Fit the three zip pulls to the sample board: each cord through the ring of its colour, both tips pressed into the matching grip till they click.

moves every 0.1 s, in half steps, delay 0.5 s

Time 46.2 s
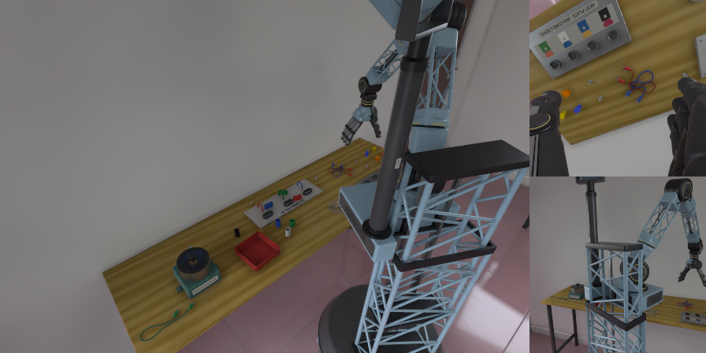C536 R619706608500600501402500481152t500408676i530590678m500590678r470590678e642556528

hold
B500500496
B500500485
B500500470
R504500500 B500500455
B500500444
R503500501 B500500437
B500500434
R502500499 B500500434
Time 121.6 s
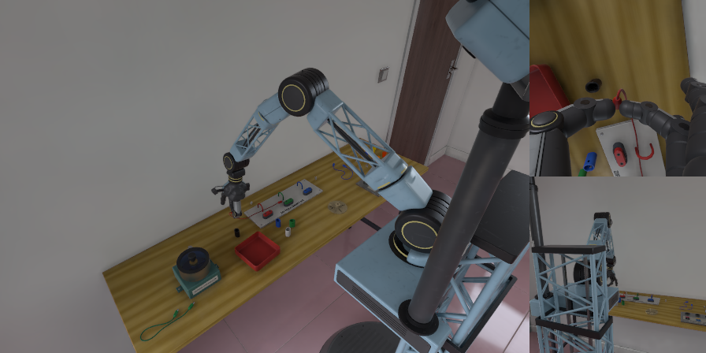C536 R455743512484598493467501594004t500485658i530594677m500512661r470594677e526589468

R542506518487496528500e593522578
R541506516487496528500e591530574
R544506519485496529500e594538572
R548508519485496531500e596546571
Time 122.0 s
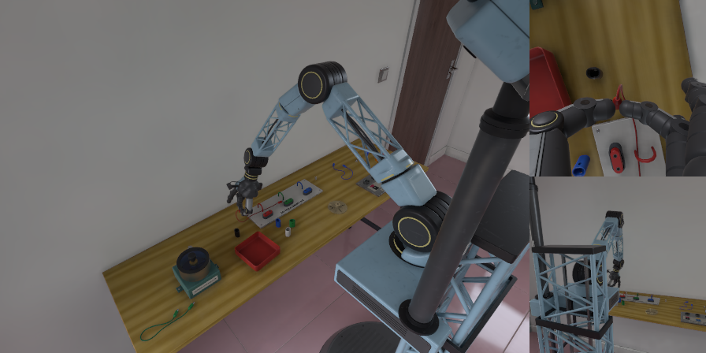C536 R464744515467593484461502592004t500485658i530594677m500512661r470594677e542588484

R551508520482496535500e594554568
R550510522483496537500e593564566
R547514522483496537500e597578566
R541518519485498531500e585578554
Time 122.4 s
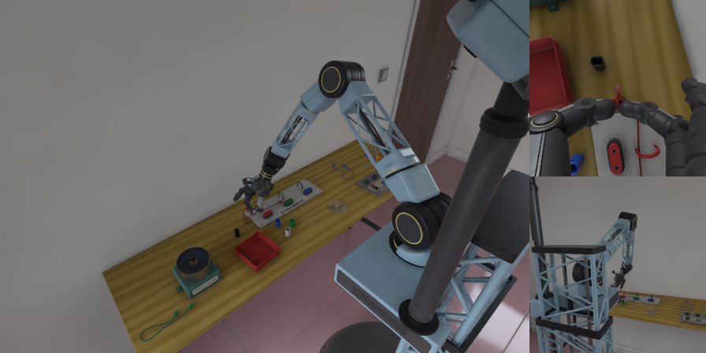C536 R472745519451583475457502590004t500485658i530594677m500512661r470594677e560592499

R524522511490500518500
R507518503
R501510497498500501500t500510493i500499500m500483489r500499500
R502502499t500507496i500498501m500488493r500498501
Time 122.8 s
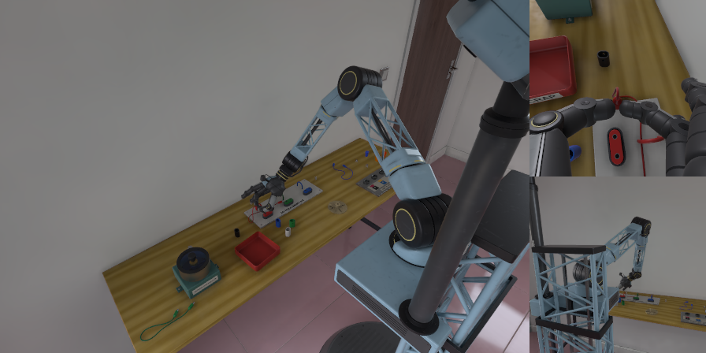C536 R482747523434566464454501589004t500485658i530594677m500512661r470594677e579603513

Rt500506496i500499500m500490494r500499500
hold
Ri500501499r500501499
hold
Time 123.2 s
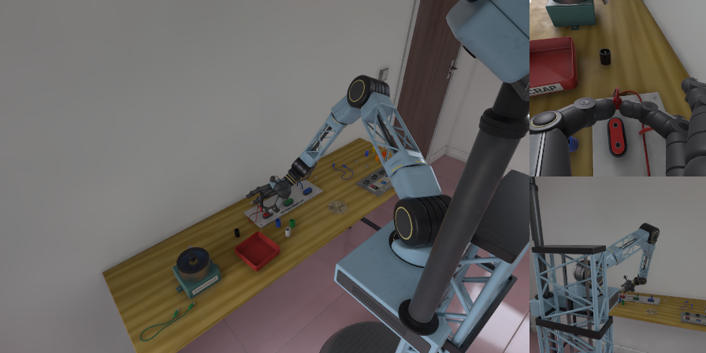C536 R486750525427556461453501588004t500485658i530594677m500512661r470594677e591614521

hold
R500500500
hold
hold
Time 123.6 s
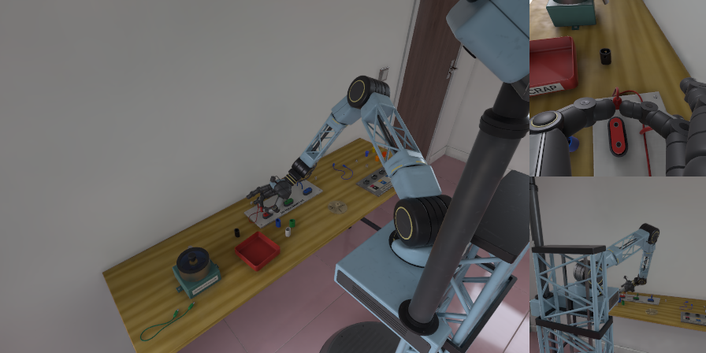C536 R486751525427556460453501588004t500485658i530593677m500512661r470593677e591615521

hold
hold
hold
hold
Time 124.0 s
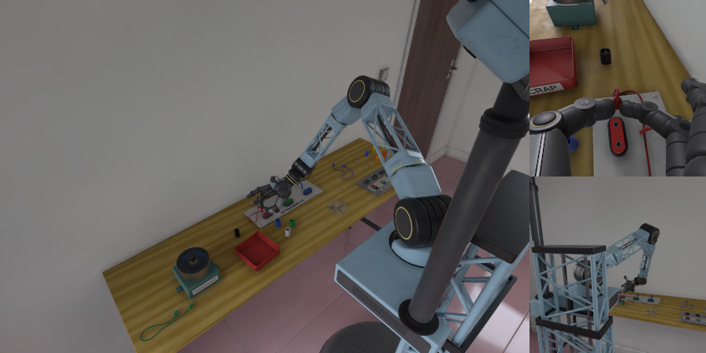C536 R486751525427556460453501588004t500485658i530594676m500512661r470594676e591615521

hold
hold
R507504503504500502500
R512508504507500503500
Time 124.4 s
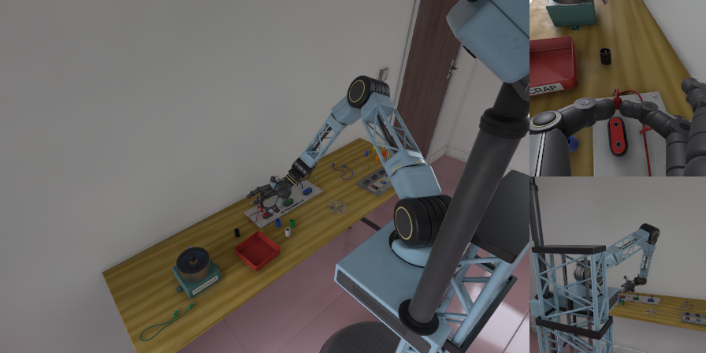C536 R486751525427556460453501588004t500485658i530594676m500512661r470594676e591615521

R518512505507500503500
R517514508506500501500
R512514507504500500500
R504512502
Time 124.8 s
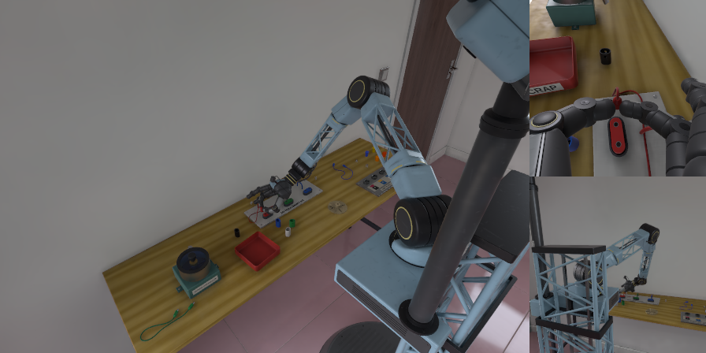C536 R486751525427556461453501588004t500485658i530594676m500512661r470594676e591615521

hold
R500502500
hold
hold
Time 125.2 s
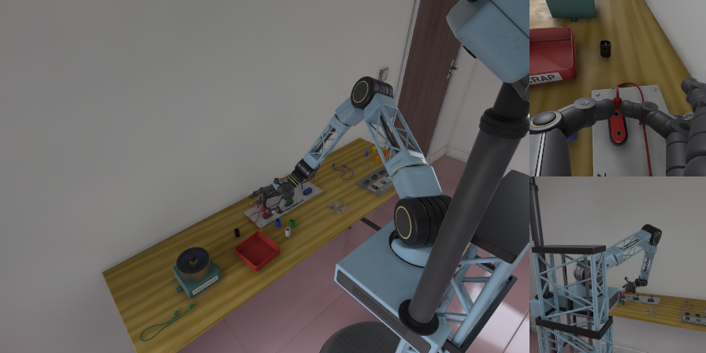C536 R490753526426557463453496588004t500485658i530594676m500512661r470594676e595616522

R502502499
R502504499
R502504499
R500504500
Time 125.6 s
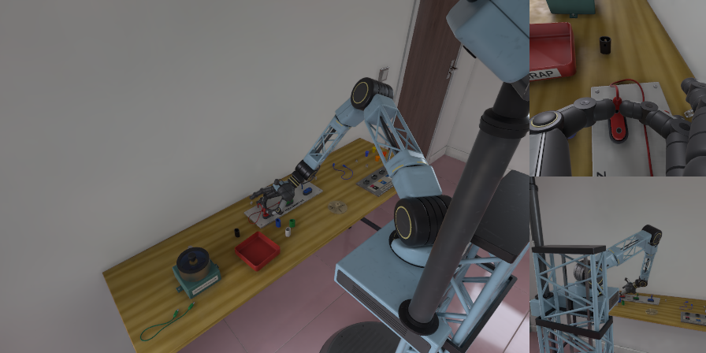C536 R490755526426557463453496588004t500485658i530594676m500512661r470594676e595617522

R500504500
R500506500m500488493r500501500
Rt500508496i500501500m500486492
R499506498t500509495m500484490
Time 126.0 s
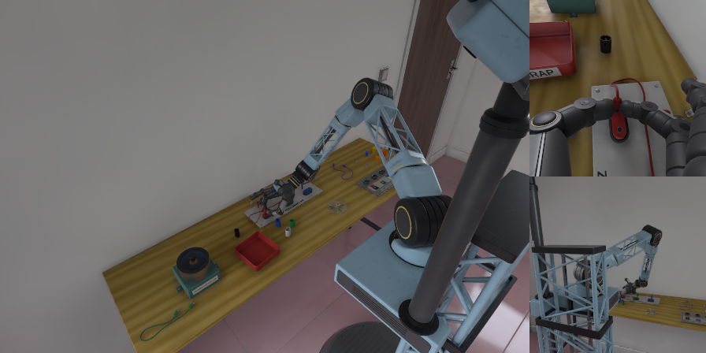C536 R490755526426557463453496588004t500485658i530594676m500512661r470594676e595618522

R499506498t500508495i500500501m500485491r500499500
Rt500509495i500499500m500484490
R500508500t500510494m500482489
R500506500t500512493m500481487
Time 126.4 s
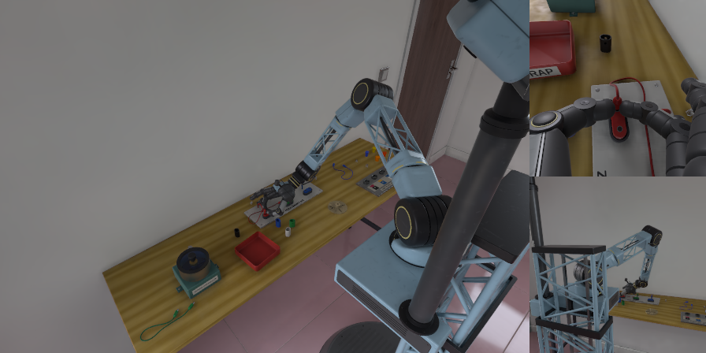C536 R490756526426557463453496588004t500485658i530594676m500512661r470594676e595618523

Rt500513492i500501500m500479486r500501500
hold
hold
R499506498
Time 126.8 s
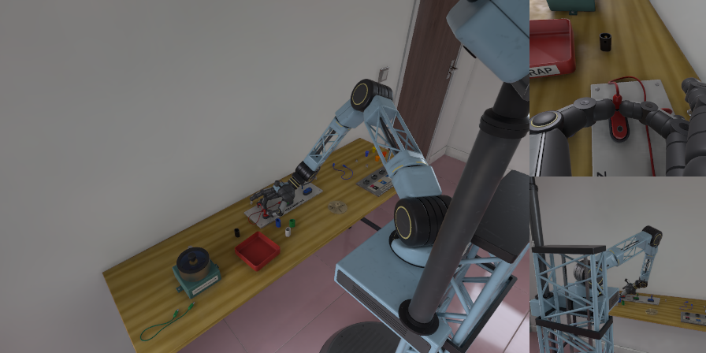C536 R490757526426557463453496588004t500485658i530594677m500512661r470594676e595619523

R498506497
hold
R501506497
R502506499
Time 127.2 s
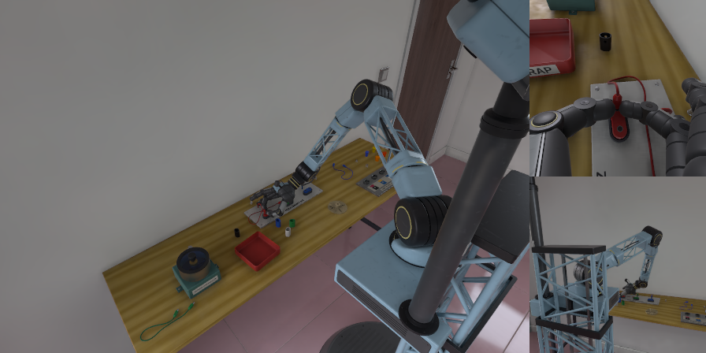C536 R490757526426557464453495588004t500485658i530595676m500512661r470594676e595619523

R503506501
hold
R502506503
hold
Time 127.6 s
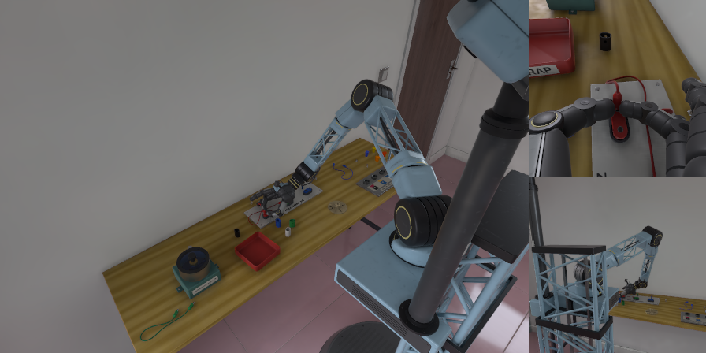C536 R490757526426557464453495588004t500485658i530595676m500512661r470595676e595619523

R499506503
R498504501
R497504499
hold
R498506497
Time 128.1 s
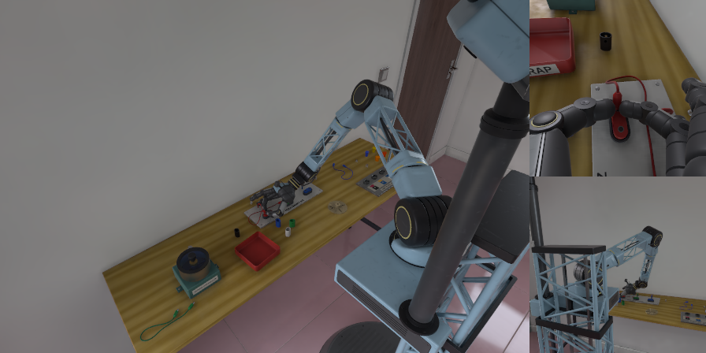C536 R490757526426557464453495588004t500485658i530595676m500512661r470595676e595620523

R499506498
R502504499
hold
hold
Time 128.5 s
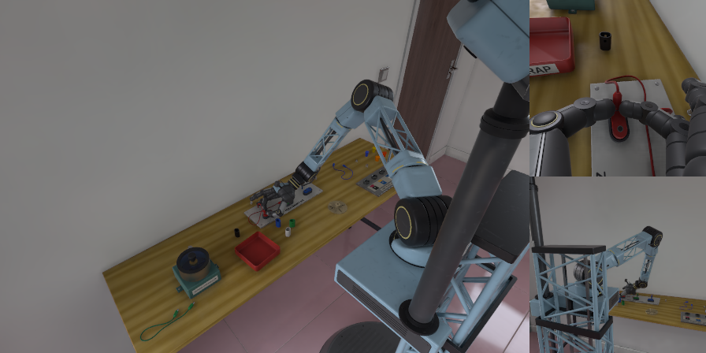C536 R490757526426557464453495588004t500485658i530595676m500512661r470594676e595620523

Rt500510494m500484490
Rt500503498m500494497
Rt500499500m500500501
Rm500501500
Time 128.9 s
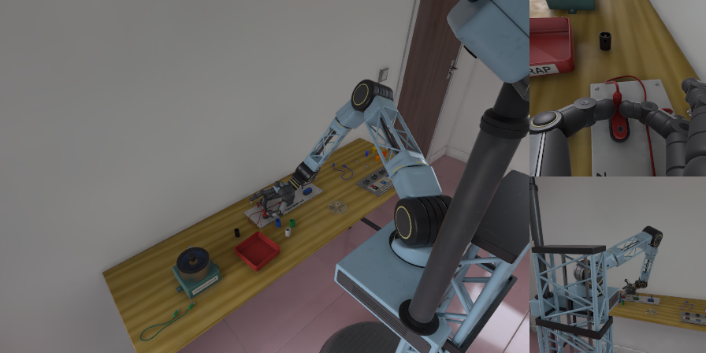C536 R490757526426557464453495588004t500485658i530595676m500512661r470595676e596620523

Rt500498500
Rm500502499
Rt500496500m500504500
Rm500505500
hold
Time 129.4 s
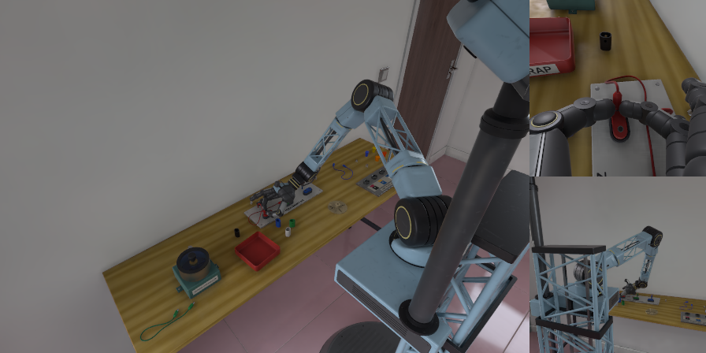C536 R490757526426557464453495588004t500484658i530595676m500512661r470595676e596620523

Rm500502500
hold
hold
R500500500498500497500r500499500
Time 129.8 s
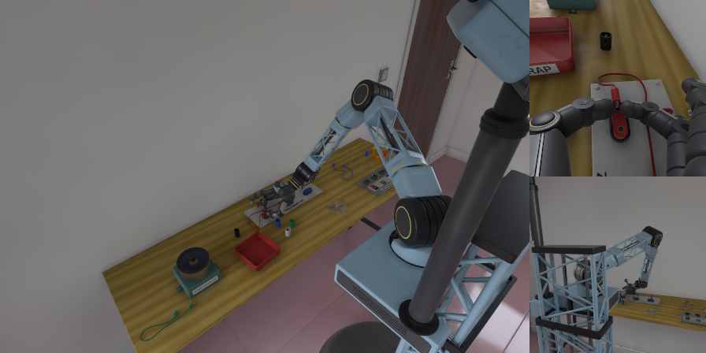C536 R490757526426557464453495588008t500483658i530595676m500514661r470595676e596620523

R498492501504500488500
R497484499511502476500
R495482496518502462500e431410449
R495484496523502454500i500515492r500513494e414406437
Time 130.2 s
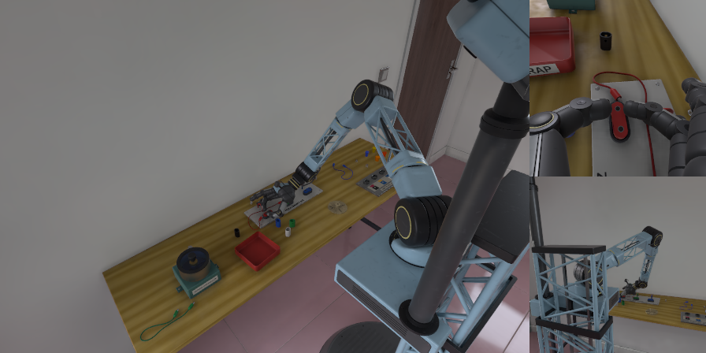C536 R490757526426557464453495588014t500480658i530595676m500517661r470595676e596620523

R496488500522502457500i500519489r500522488e409418433
R496490498519502464500t500501500i500519489m500500499r500521488e410434434
R497494499520502468500i500516489r500516489e407446434
R497494499518502469500i500512491r500511491e404454429
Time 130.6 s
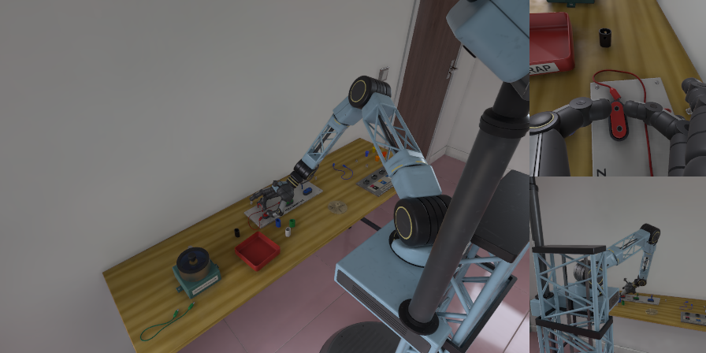C536 R490756526431564467453495588014t500480658i530595676m500517661r470594676e591613520

R496494498516500470500r500508493
R496494498516500473500i500505496e405470423
R496494498516502473500e412476426
R499496498516502473500e411484424
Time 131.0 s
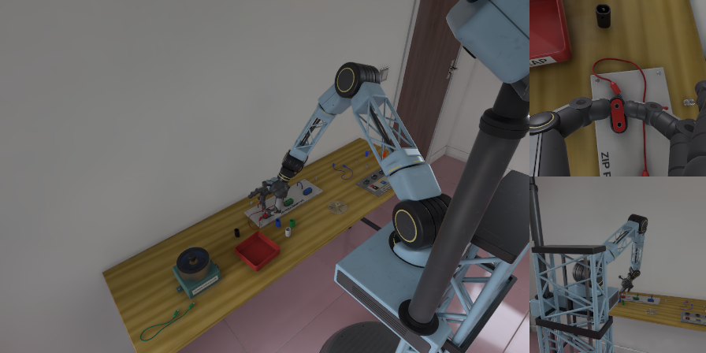C536 R490754526452585479453496588014t500480658i530612667m500517661r470612667e574597507

R497494499518500472500e410490420
R497496499516500470500r500501500e412496419
R497496499516502473500e418502425
R499498498510502482500
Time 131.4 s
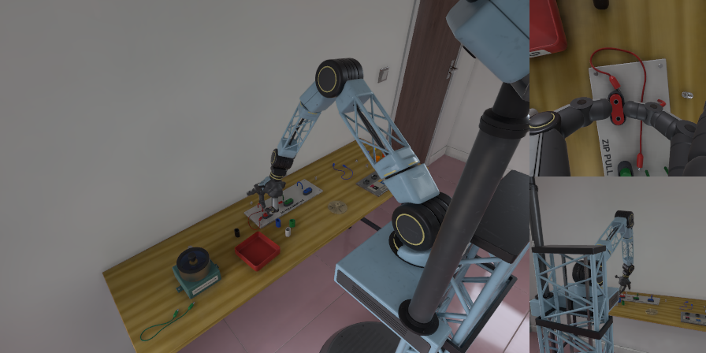C536 R489753526470595490453494588013t500481658i530623659m500517660r470623658e555588493

R502500499505500492500
R503500501
hold
R499500498
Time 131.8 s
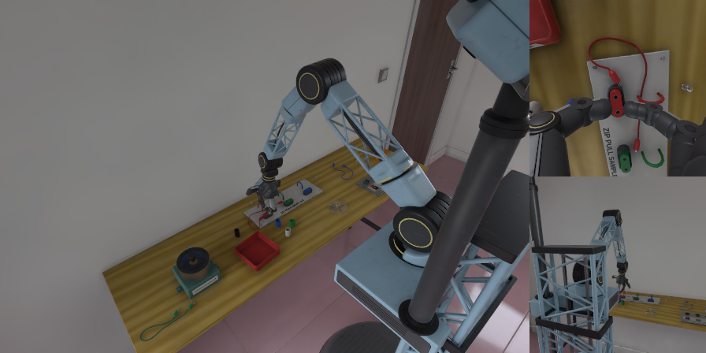C536 R489752526489599501453493588013t500481658i530624657m500517660r470624657e538586478

hold
R497500499503492498500t500499500
R491500494508476495500
R482498488513456491500
